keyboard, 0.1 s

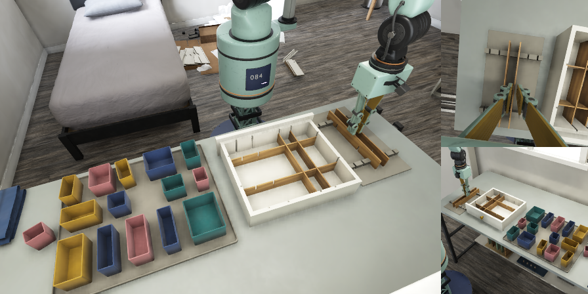R 443 631 635, 0 100 0, -95 0 -32, 13. Camera 713, -4 75 66, 100 5 0

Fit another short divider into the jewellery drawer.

> f10
